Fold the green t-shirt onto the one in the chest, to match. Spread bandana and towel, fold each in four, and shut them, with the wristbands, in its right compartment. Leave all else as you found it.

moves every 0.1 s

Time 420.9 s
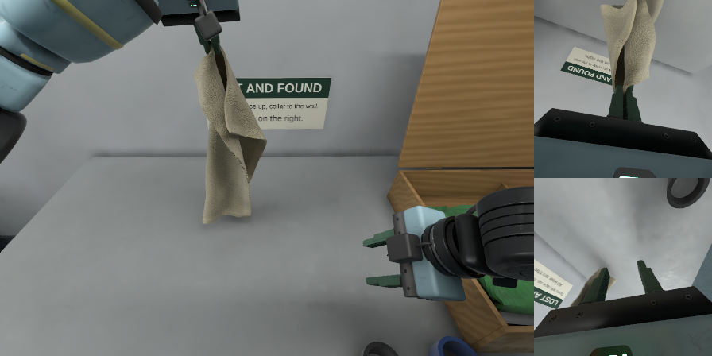C540 R543595308468586540486538408050e632561263 L477527371500577564400505493003e423528301 E500540

R471482523503514505500
R471482523504514506500
R471483523504514506500
R471483522504514505500
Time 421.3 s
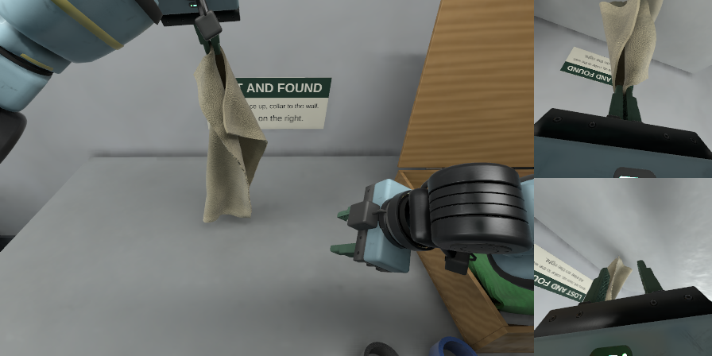C540 R530587318471581551465540416050e619563278 L477527371500577564400505493003e423528301 E500540

R471482522504515505500
R471482522504514505490
R472480517506512506500
R472478511509510507500
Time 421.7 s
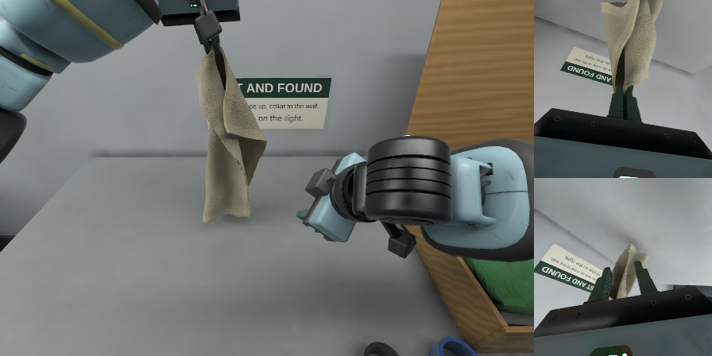C540 R518579327476575562445542428040e603562291 L477527371500577564400505493003e423528301 E500540

R473476508511509506500e468491517
R473476507510509506500e467489516
R472476508510510507500
R472477508510510506500
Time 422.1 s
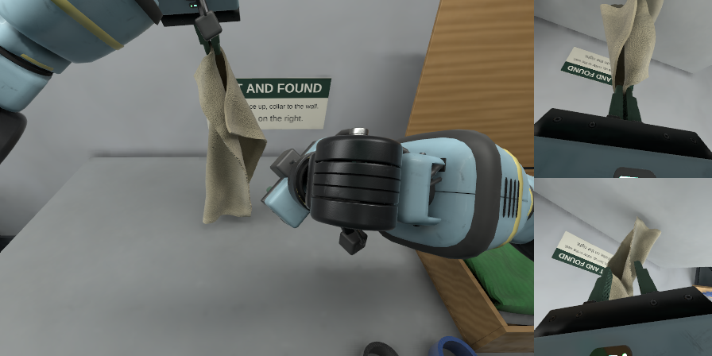C540 R505569331480562576431546444040e588559298 L477527371500577564400505493003e423528301 E500540

R472475508511509506500
R473476507511509506500
R473476507510509507500
R474477508510509507500
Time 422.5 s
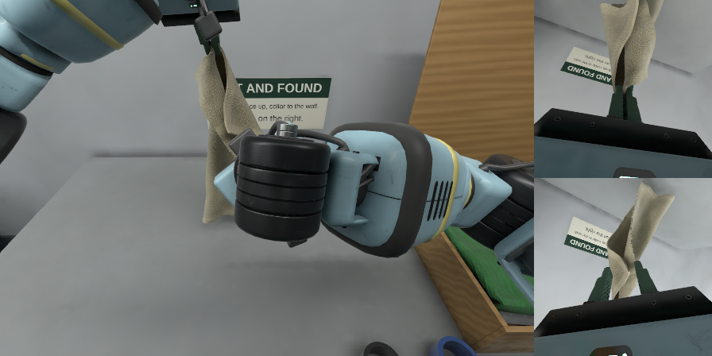C540 R493558334487547587420547462040e572554302 L477527371500577564400505493003e423528301 E500540

R482487510511507505500
R490497512511505504500e490497501
R494501514511504504500
R494501514511504504500
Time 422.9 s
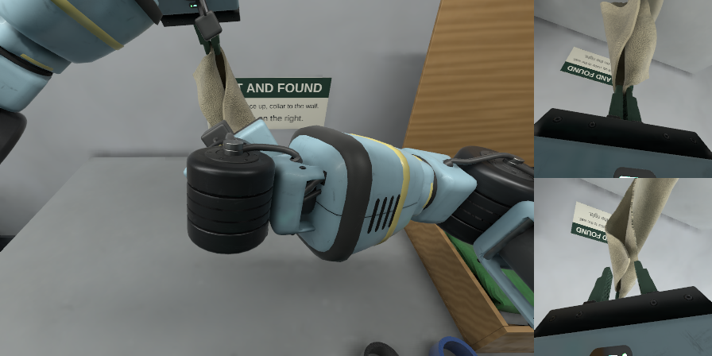C540 R488554339492534594415547476040e565553303 L477527371500577564400505493003e423528301 E500540

R494502514511504504500
R494502513510504503500
R497501508507502502500
R499500502
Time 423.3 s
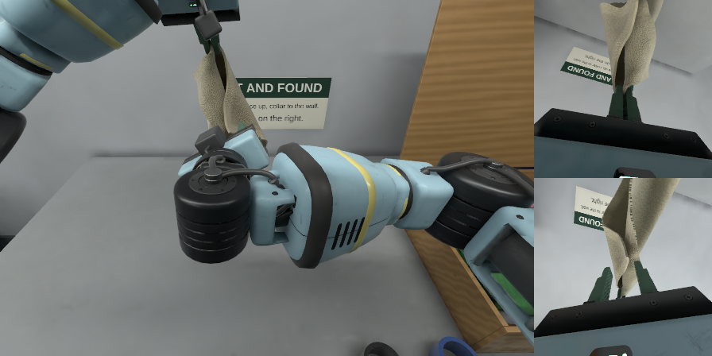C540 R485555345497517598411545489040e562554303 L477527371500577564400505493003e423528301 E500540

R501500500500500500500
R500500499
hold
hold
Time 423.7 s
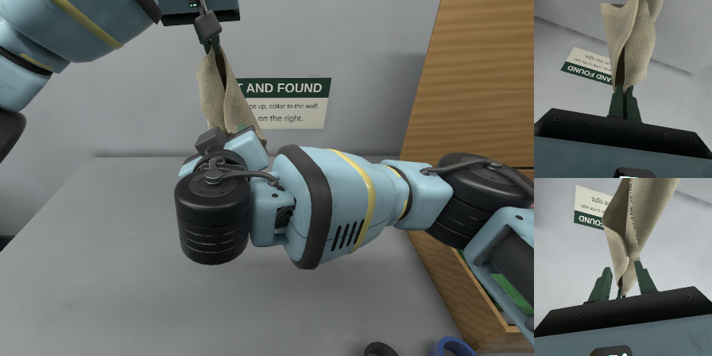C540 R485555345497517598411545489040e562555303 L477527371500577564400505493003e423528301 E500540

hold
hold
hold
R499504504500500500493
R498507507
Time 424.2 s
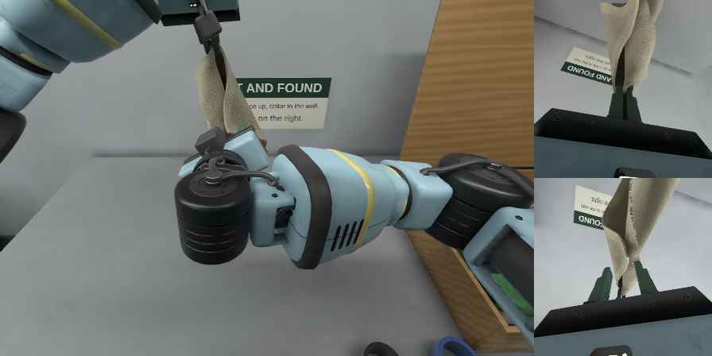C540 R485556345497517598411545489040e562555303 L477527371500577564400505493003e423528301 E500540

R497509509
R497508509
R498506511
R499504513
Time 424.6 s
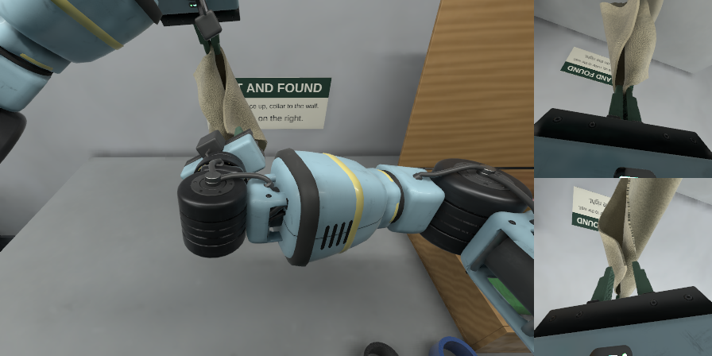C540 R484559350497517598411545489033e562557303 L477527371500577564400505493003e423528301 E500540

R499503515e501497500
R499502516
R500502515
R500503514
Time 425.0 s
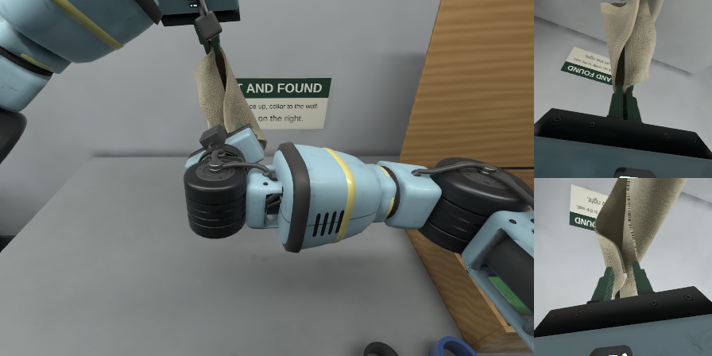C540 R484561356497517598411545489033e562556303 L477527371500577564400505493003e423528301 E500540

R499501509
hold
hold
R500500499500500500489
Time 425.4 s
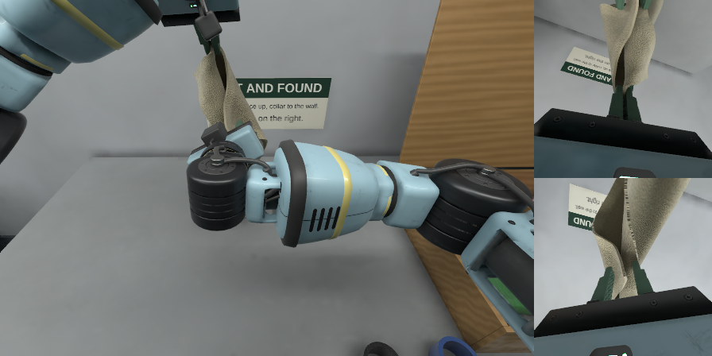C540 R484561359497517598411545489033e562557303 L477527371500577564400505493003e423528301 E500540

hold
hold
hold
R500500500500500500489
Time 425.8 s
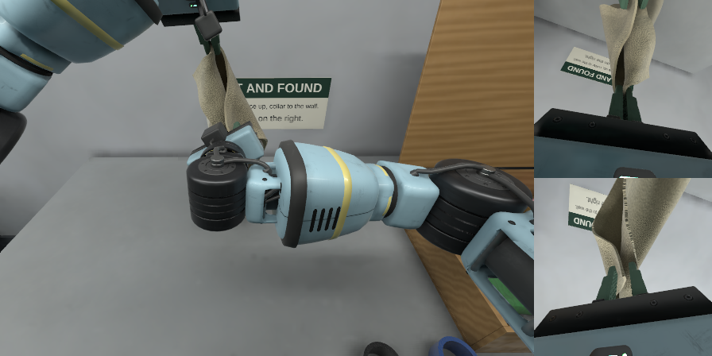C540 R484561359497517598411545489022e562557303 L477527371500577564400505493003e423528301 E500540

hold
R500500500500500500495
R500500500500500500495
hold
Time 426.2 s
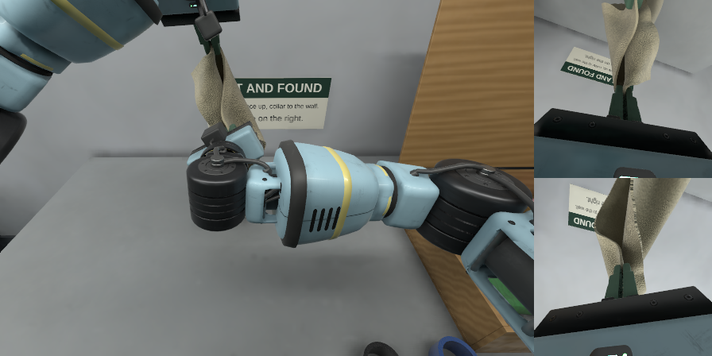C540 R484561359497517598411545489004e562557303 L477527371500577564400505493003e423528301 E500540

hold
hold
hold
hold
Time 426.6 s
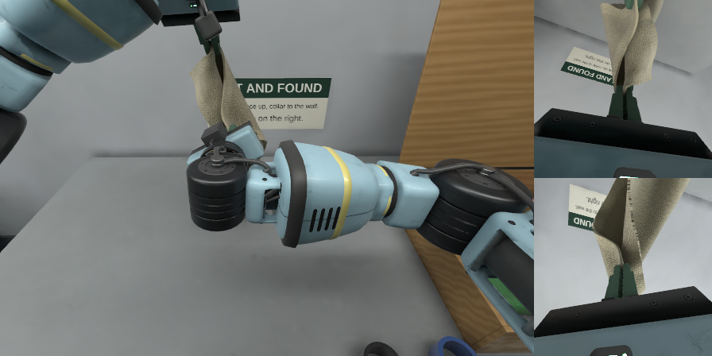C540 R484561359497517598411545489004e562557303 L477527371500577564400505493003e423528301 E500540

hold
hold
hold
hold
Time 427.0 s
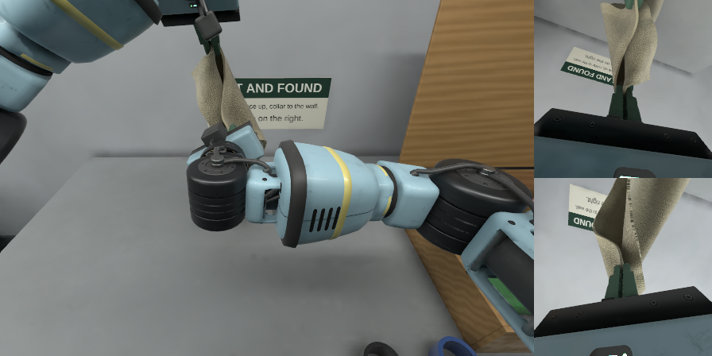C540 R484561359497517598411545489004e562557303 L477527371500577564400505493003e423528301 E500540

hold
hold
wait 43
R505496501498498496500 L500500500500505504500
R509492502497496492500 L500500500500510507500
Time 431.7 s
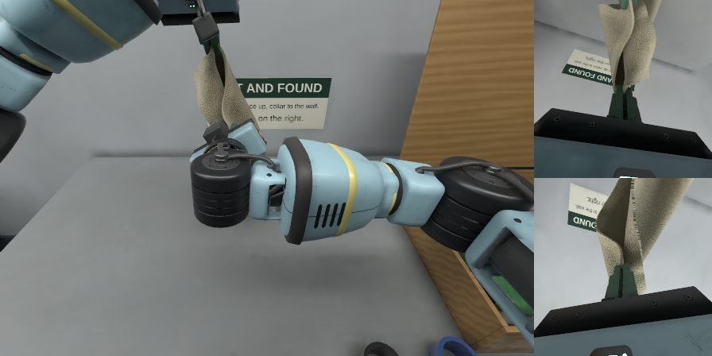C540 R485560359496519598414548487004e563556303 L477527371500577564400501498003e423528301 E500540

R511490502497496491500 L500499500500511509500
R511491502496496491500 L500500500499511509500
R511490502496495491500 L500500500499511509500
R511491503496495491500 L499501500499511509500
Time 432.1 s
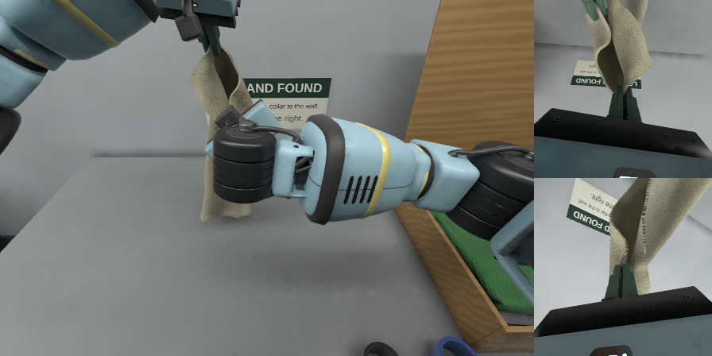C540 R490555360492526596422559478004e570551303 L477527371500577563402488515003e422527300 E500540

R511491502496495490500e514483499 L500500500499511509500
R511491502496496490500e513483498 L500500500500511509500
R511491502496496491500e513485498 L500500499500511509500
R511491502496495491500 L499500499499511509500
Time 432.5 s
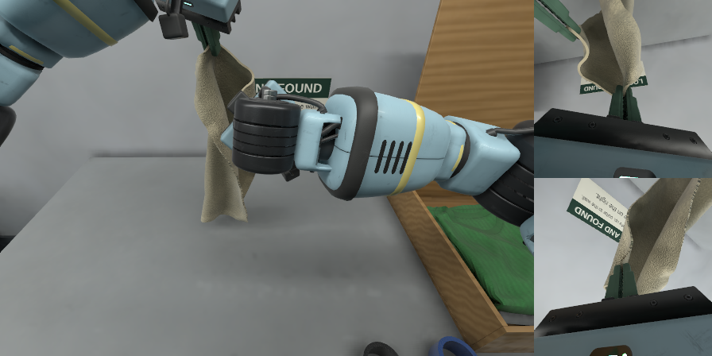C540 R494552361490532594431566470004e576544302 L477527371500578563407476529003e422526300 E500540

R512492503496495491500 L499501500499511509500e499495499
R511489503497496491500 L500498500500511509500
R511491502497496491500 L500500500499511509500
R511492502496496491500 L499501500499511509500
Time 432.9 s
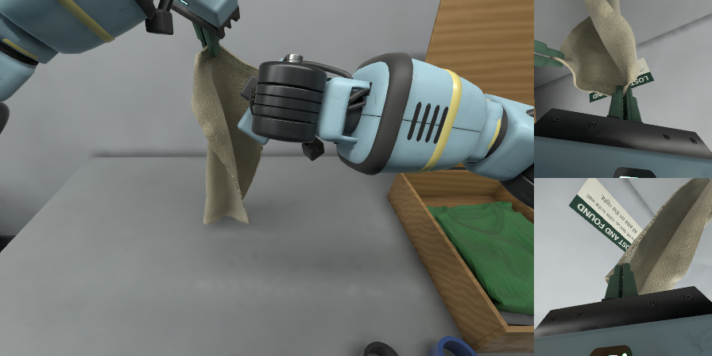C540 R500547362488540591445573461004e581538301 L477527371500579562419463547003e421524300 E500540

R512491502496496490500 L499499500500511509500
R511491502496495491500 L499499500500511509500
R511490504495494493500 L500501500499511508500
R510490506494492494500 L501501500499512508500
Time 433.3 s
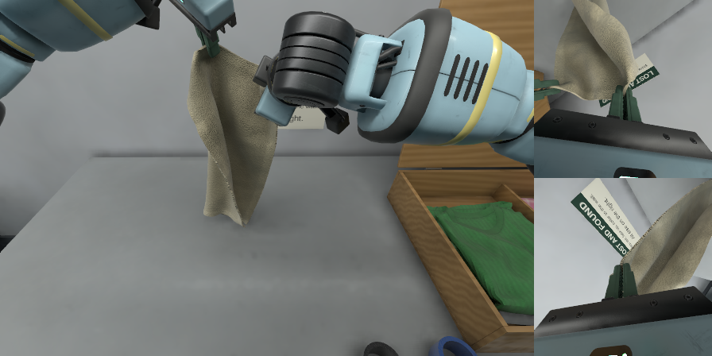C540 R505543363486548587458576451003e585533299 L477528371500579561434454559003e421523299 E500540

R510490506494492495500 L501501500499512509500
R510491506494492496500 L500501500499511509500
R510491506494492496500 L500501500499511509500
R511490506494491495500 L501501500500512509500
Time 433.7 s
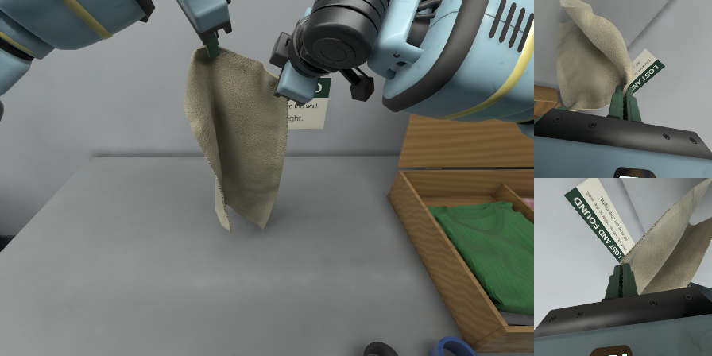C540 R509539366479557579470573439003e589531297 L477528371500580560452447570003e421522299 E500540

R510489506495491495500 L501502499500512509500
R510490506495492495500 L500502499499512509500
R510491505494492495500 L500501500499512509500
R511490505494492496500 L501501501499511508500
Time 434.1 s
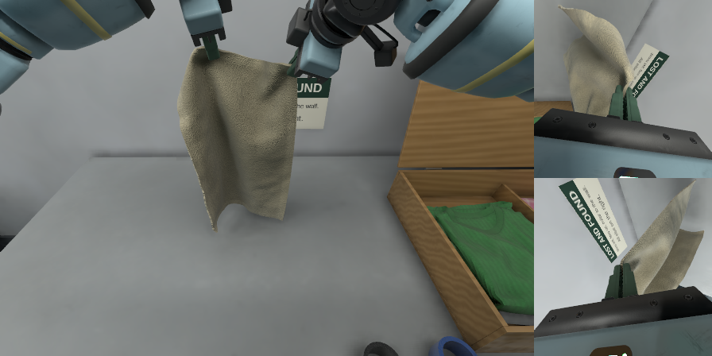C540 R514534368473565571483569430003e591528296 L477529371500580560474442577003e421522299 E500540

R511491506494492496500 L501501500499511508500
R511491506494492495500 L501501500499512509500
R510490505494492495500 L500501500500512509500e498495498
R509491505494492495500 L500501500500511508500
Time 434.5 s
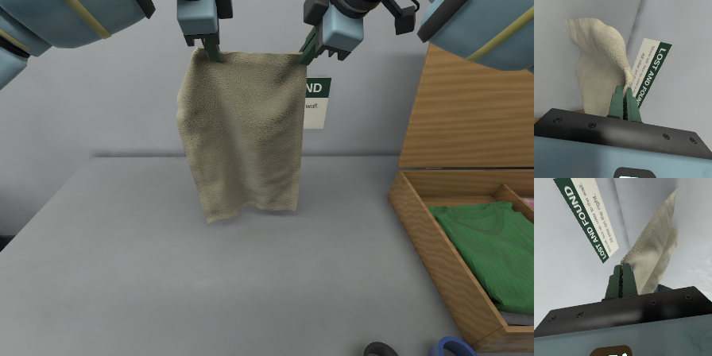C540 R519530371469573561497563422003e590525295 L477529371500581559495441580003e421521299 E500540

R506494503497495497500 L499500499500507505500
hold
hold
L501500500
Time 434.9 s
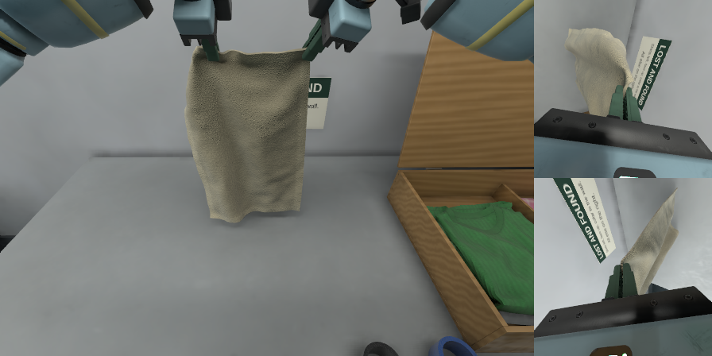C540 R520529371469575559500562421003e589524295 L477529371500581559500441581003e421520298 E500540

hold
hold
hold
hold
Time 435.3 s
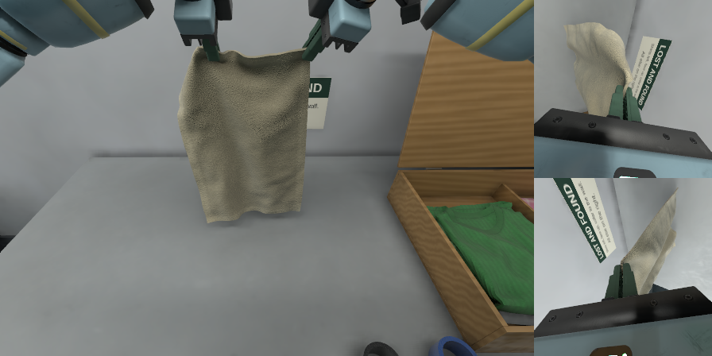C540 R520529371469575559500562421003e589524295 L477529371500581559500441581003e421520298 E500540

R501502508 L499502508
R502504517500501499500 L498504516501500500500
R502506520 L498505520
R502505519501500499500 L498505520502500501500
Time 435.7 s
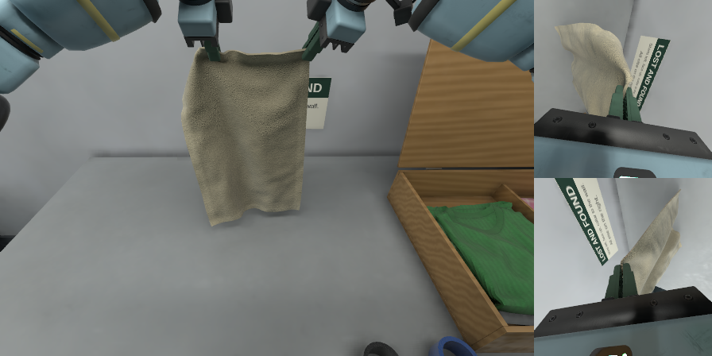C540 R521531378470575559500562421003e586524296 L477531378500580560500440580003e423521299 E500540

R502505519 L499504518
R503504519501501499500 L499504518502500500500
R502504519502501499500e490498502 L499504519503499500500
R502505519 L498505519
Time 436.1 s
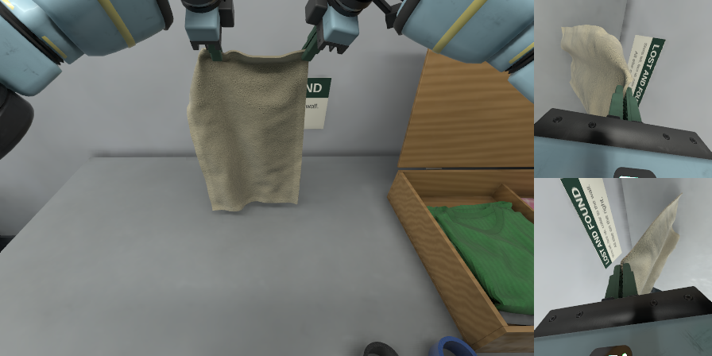C540 R522534386472574561500563423003e581525298 L476533386499578562500438578003e428522300 E500540

R502505519501501500500 L498504519502500500500
R502506517501501499500 L498505517
R501509509500501499500 L499510509
R501514500499501499500 L500514500500500500500
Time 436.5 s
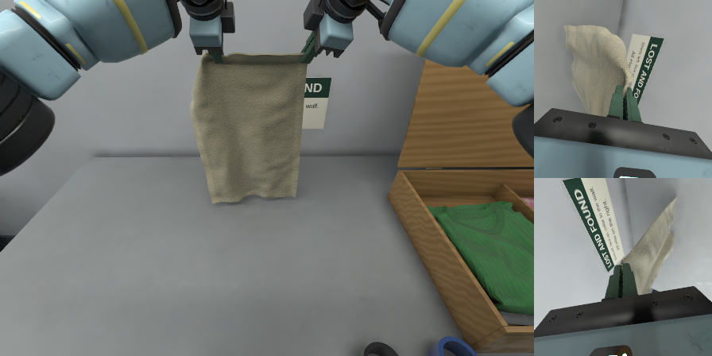C540 R523537391473575561500563423003e577525299 L476537391500578563500437578003e432524301 E500540

R500517496499501499500 L500516496499500500500
R500517496499501499500 L500516496
R501517496499501498500 L500517496499500500500
R501518495498501498500 L499517495498500500500
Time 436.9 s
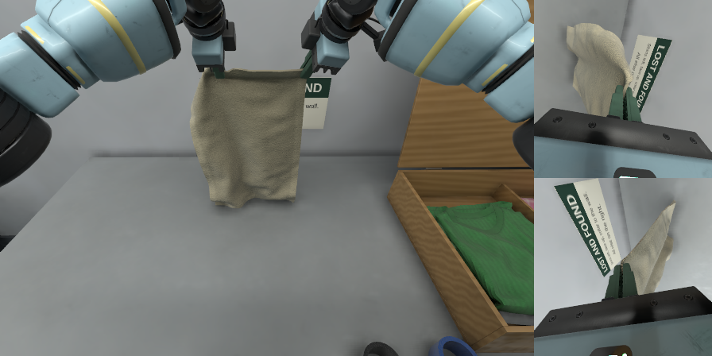C540 R523544390475576560500562422003e579529299 L476543390500578562500438578003e428528302 E500540

R500520488497501499500 L500519488497500500500
R501521481497500500500 L500521481497500500500e481508499
R501522477497500500500e521508496 L500522477497500500500
R501522477496500500500 L500522476496500500500
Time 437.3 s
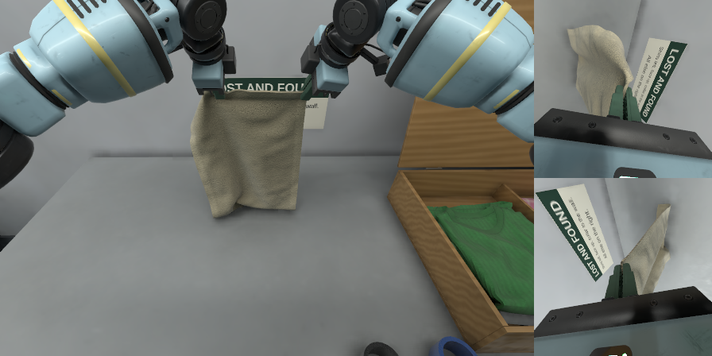C540 R523554381476579557500559419003e586533298 L476553381500581558499442581003e421532301 E500540

R501522477496500500500 L500523477496500500500
R501523477496500500500 L501523478496500500500
R500524477496500500500 L501523477496500500500
R500522477496500500500 L500522477496500500500
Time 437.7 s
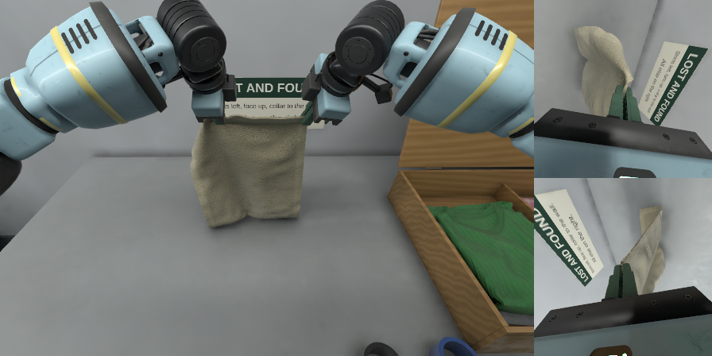C540 R523564371476582553500554416003e593538297 L476563371500584554499446584003e414538301 E500540

R501523477496500500500 L500522477496500501500
R501522478497500500500 L500523478497500500500
R501523478497500500500 L501523478497500500500
R500522477497499500500 L500522477497500500500
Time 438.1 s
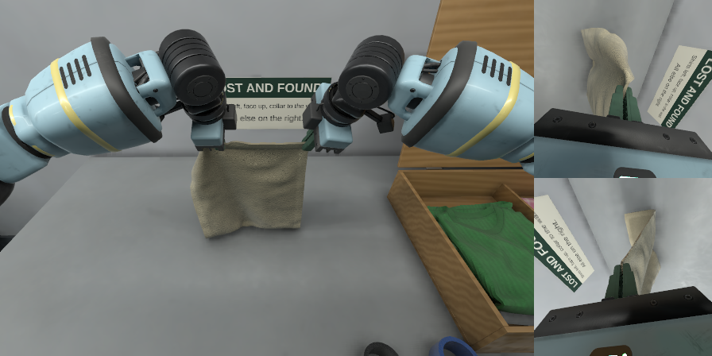C540 R523574361476584549500550413003e599543295 L476573361500587550500450587003e409543300 E500540

R500523477497499500500e510507495 L500522477497500500500
R500522478497500500500 L500523477496500500500
R501523477497500500500 L501522477
R501522479497500500500 L500522479497500500500e493508497
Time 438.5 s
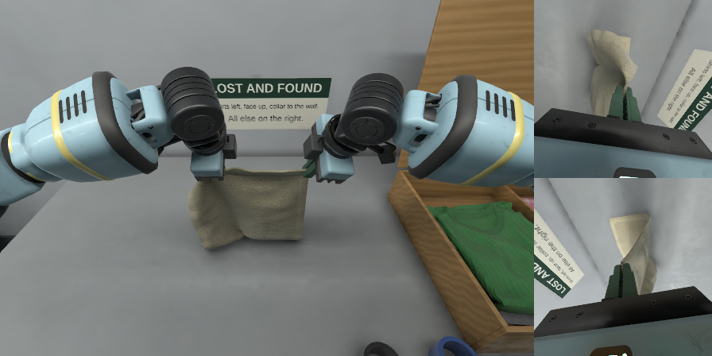C540 R523583353476586546500547412003e603547292 L476582352500588547499453588003e405549298 E500540

R500512487 L500513487
R500504496
hold
hold
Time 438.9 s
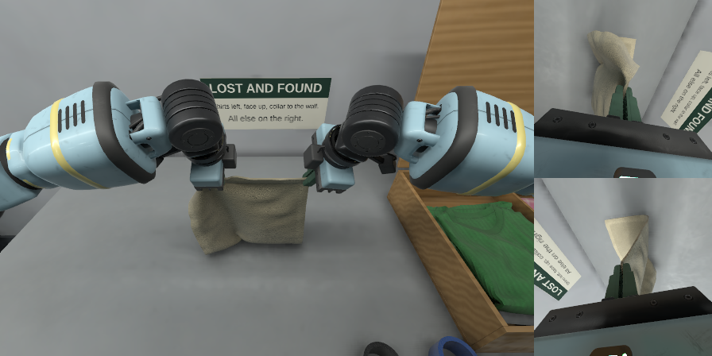C540 R523586349476586545500546411003e604548292 L476585349500589546499454589003e404550298 E500540

hold
R500509490498500499500 L500509490498500500500
R500519480497500499500 L501519481497500500500
R501523477497500500500 L500524477497500501500
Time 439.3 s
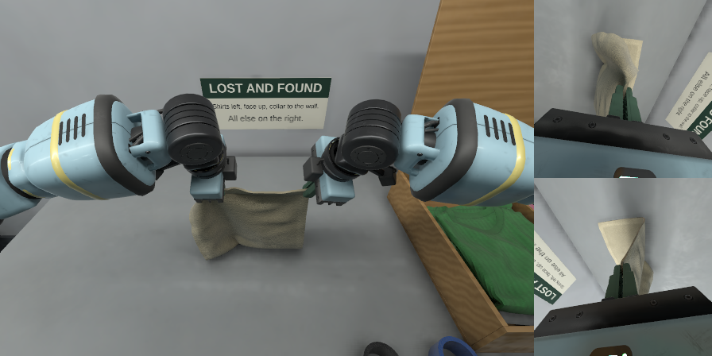C540 R523592344476588542500543410003e605550291 L476591344500590543499457590003e403552297 E500540

R501522478498500500500 L500523477497500501500
R500523477497500500500 L501522477497500500500
R500523477497500500500 L500522477497500500500
R500522478497500500500 L500522477497500500500
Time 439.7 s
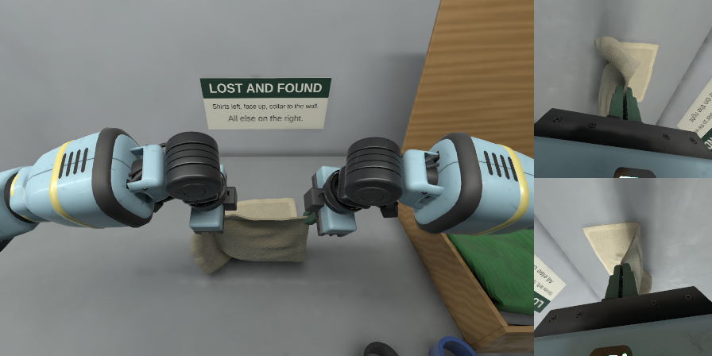C540 R523602334476589539500540408003e608555289 L476601334499592539500461592003e401558296 E500540

R501522478497500500500e505508496 L500523477497500500500
R501523477497500500500e505508495 L501523478497500500500
R500522477497500500500 L501522478497500500500
R500522477497500500500 L500522477497500500500
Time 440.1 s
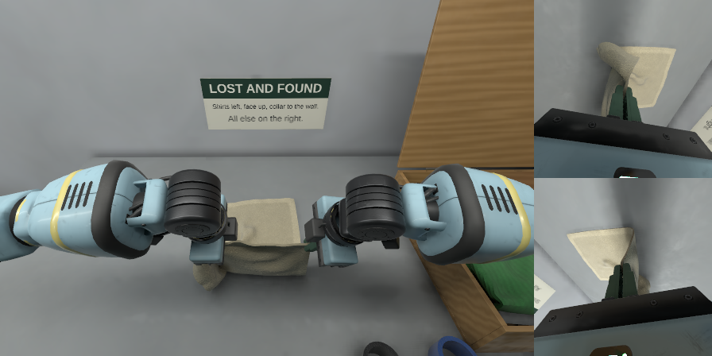C540 R523612324476591535500536407003e610560287 L476611324500593536500464593003e400563294 E500540

R500523477497500500500 L500524477497500500500
R500522478497500500500 L500523477497500500500
R501522478496500500500 L500522477496500500500e498511497
R501523478496500500500 L500522477496500500500e499510497
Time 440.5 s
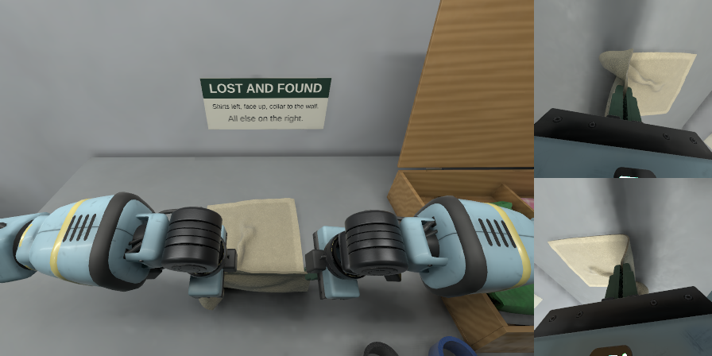C540 R523620315476592531500532405003e611565285 L476619315500595532499468595003e399569292 E500540

R500523478496500500500 L501523477496500500500
R500522477497500500500 L501522478497500500500
R500522477497500500500 L500523477496500500500
R500522478496500500500 L500522477496500500500
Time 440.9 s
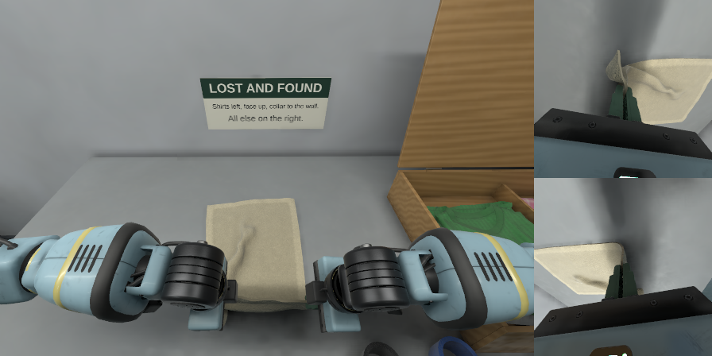C540 R523631304476594526500526404003e612572282 L476631303500597526499474597003e399575290 E500540

R500521479496500500500 L500521478497500500500
R500517481e500508496 L500517481
R500512484 L500512484499500500500
R500509485500500499500 L501509485
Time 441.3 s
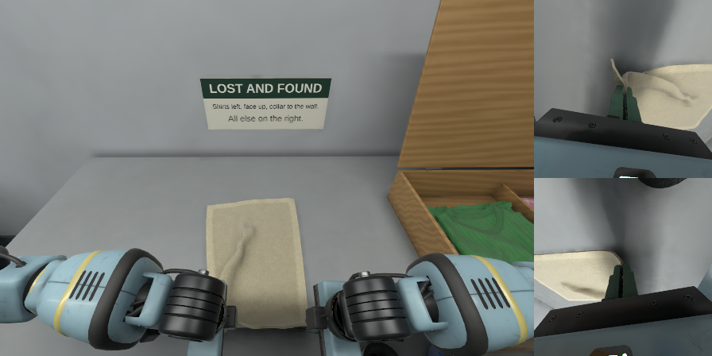C540 R523639296476594523500524403003e612576281 L476637296500597524499476597003e399580288 E500540

R500510486 L500510485
R500509486500501499500 L500509486
R501509485 L500509486
R500509486500500499500 L500510485
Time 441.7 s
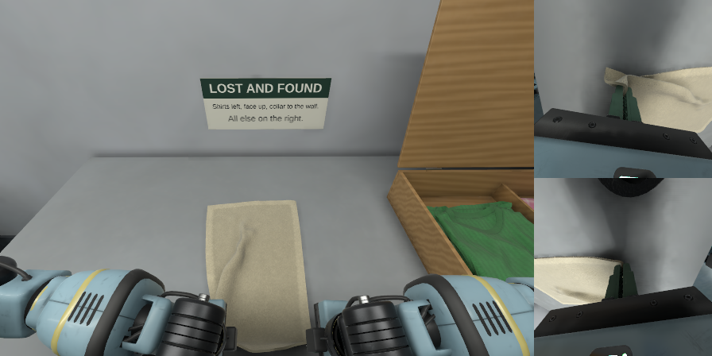C540 R523643289478595523500524403003e611580279 L476642289500597524499476597003e399584286 E500540

R501510487 L500510486
R500510486500500499500 L500510486
R500509486 L500508487
R500505492 L500505491
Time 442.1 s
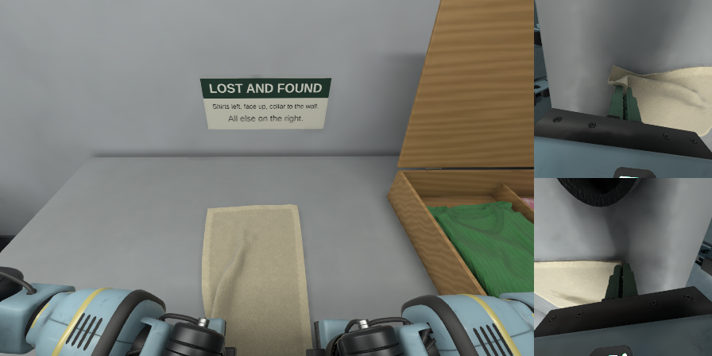C540 R523647284479595523500524403003e610584277 L476645283500597524499476597003e400588284 E500540

hold
R500500500
hold
hold
L500500501499501500521
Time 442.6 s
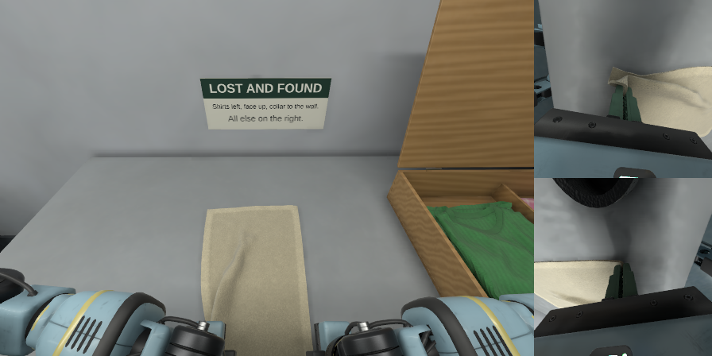C540 R523647284479595523500524403003e610585277 L476646283500597523500477597003e400588284 E500540

L499499501497501500500
hold
L499497498499500500511
L499492494498500500500
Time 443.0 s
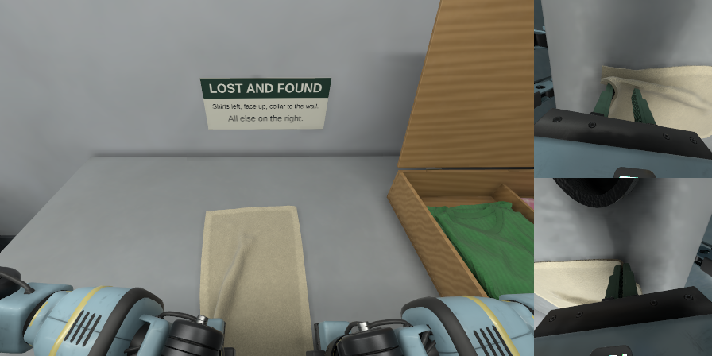C540 R523647284479595523500524403003e610585277 L476644283500598521500479598033e399588284 E500540

L498488492496500500500e499493504
L498486491495500500500
L497485492495500500513
L493484496496500500500
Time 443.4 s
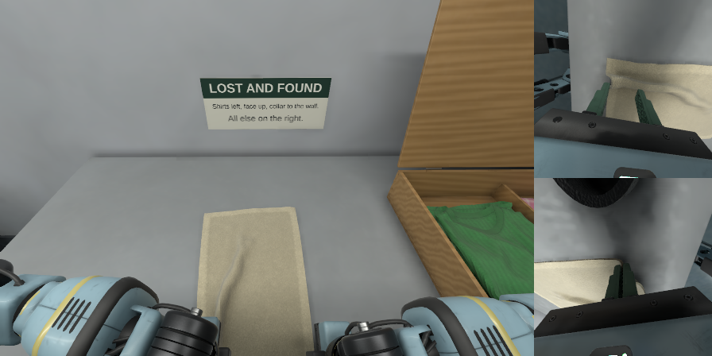C540 R523647283479595523500524403003e610585277 L474638279500599514500486599046e398585285 E500540

L488483499496500500500
L486483501495500500500
L487484502495500500500
L492491501
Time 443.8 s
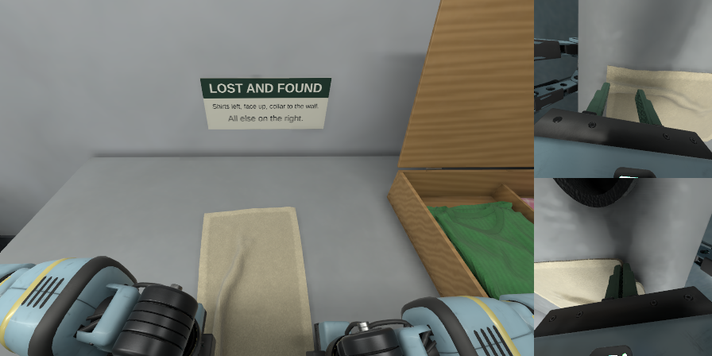C540 R523647283479595523500524403003e610585277 L469632279500600508500492600046e392579284 E500540

hold
hold
hold
L499510502499500500500
L498520503497500500500
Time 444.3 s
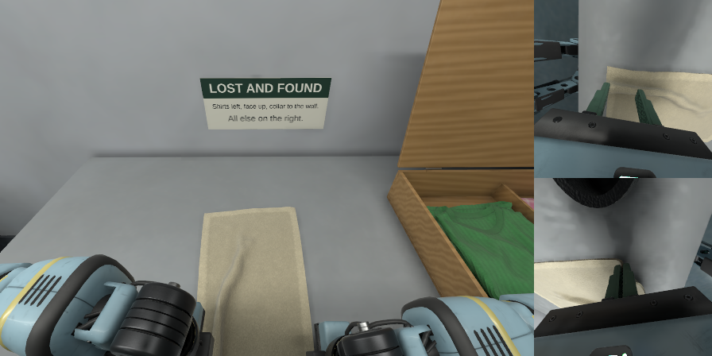C540 R523647283479595523500524403003e610585277 L469631280500600507500493600046e391579284 E500540

L497524503497500500500
L497523503497500500500
L497523504497499500500
L497522504497499500500
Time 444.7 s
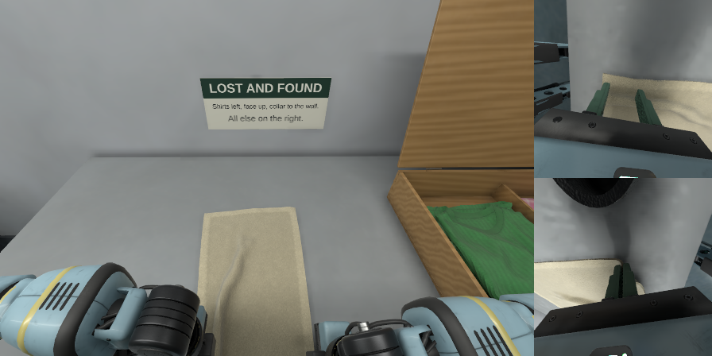C540 R523647283479595523500524403003e610585277 L467643281500600502500498600046e390583281 E500540

L498516502
L500509500
L501505500
L500505501
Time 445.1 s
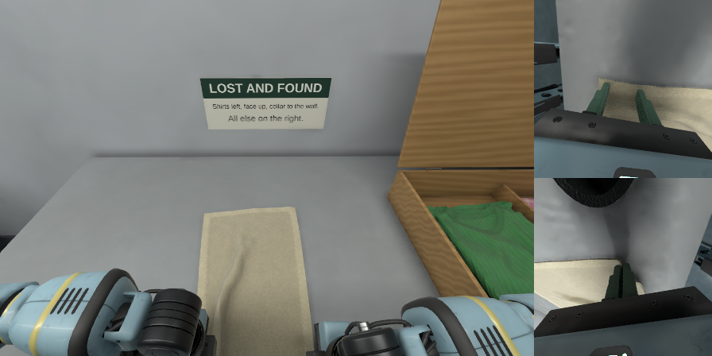C540 R523647283479595523500524403003e610585277 L467648282500600500500500600046e390585279 E500540

L500505500
L499505500
L495503500
L490501500
